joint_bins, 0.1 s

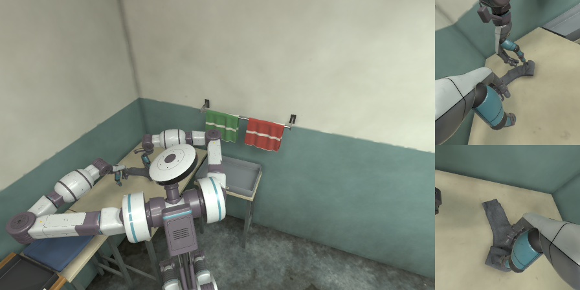R joints 132 20 -93 100 81 -80 64, 695 118 886, -33 -10 -94, 90 28 -35, 31, tips 21 33 153, 30 84 155, 5 84 154. L joints 141 85 -98 135 80 -60 26, 576 298 921, 0 0 -100, -89 46 0, 44, tips 22 -26 153, 30 -90 155, 6 -91 154. Torso joints 289. Base. Camera -735 39 2093, 77 -24 -59, -30 -95 1

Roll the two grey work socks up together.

129 133 127 142 113 131 140 66 128 128 128 128 128 128 128 128 128 128 128 128 128 128 128 128 95 128 128 128 128 128 128 128 128 128 128 128 128 128
